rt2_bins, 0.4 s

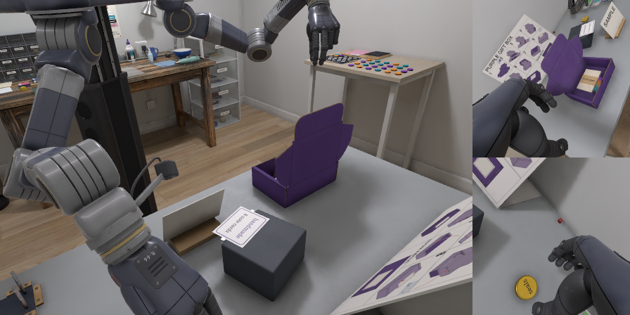R 530 -516 90, 2 0 -100, 98 -18 2, 66, tips 15 6 125, 21 88 125, 4 88 125, -12 88 121, -27 90 109. L 534 202 281, 3 -5 -100, -42 91 -6, 50, tips 15 -14 125, 23 -79 126, 6 -79 125, -10 -40 66, -22 -39 60. Base. Camera 697 -692 473, -38 78 -50, 91 41 -5

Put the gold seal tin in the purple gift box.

0 128 131 87 128 128 128 104 128 132 128 128 124 128 128 126 128 128 125 128 128 125 128 128 128 128 128 128 128 123 128 128 128 128 128 128 128 128 128 128 128 128 128 128 128 128 128 128
